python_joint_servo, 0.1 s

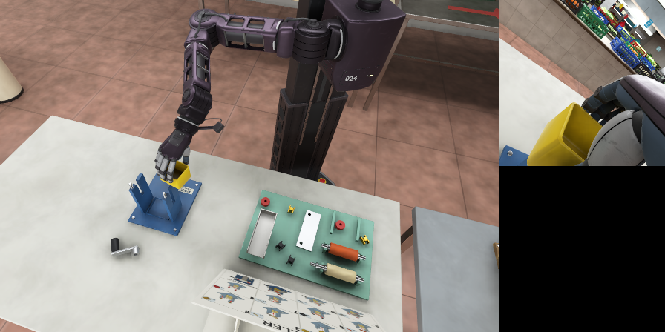R joints 93 128 -107 117 -142 40 -122, 259 -585 211, 19 -18 -96, 70 -67 27, 53, tips 12 6 105, 18 72 105, 3 72 105, -10 73 102, -23 69 91. Torso joints 761. Base. Camera 753 -529 860, -58 17 -80, 25 97 3
arm.servo_j([1.630, 2.226, -1.861, 2.034, -2.474, 0.700, -2.128])
arm.gripper.move(0.053)
arm.move_thumb(0.012, 0.006, 0.105)
arm.move_index(0.018, 0.072, 0.105)
arm.move_middle(0.003, 0.072, 0.105)
arm.move_ring(-0.010, 0.073, 0.102)
arm.move_little(-0.023, 0.069, 0.091)
torso.move(0.761)
base.move(0.000, 0.000, 0.000)

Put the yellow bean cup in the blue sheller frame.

arm.servo_j([1.422, 2.288, -1.875, 1.871, -2.248, 0.290, -2.387])
arm.gripper.move(0.038)
arm.move_thumb(0.011, 0.024, 0.103)
arm.move_index(0.018, 0.063, 0.105)
arm.move_middle(0.003, 0.066, 0.104)
arm.move_ring(-0.011, 0.070, 0.102)
arm.move_little(-0.023, 0.068, 0.091)
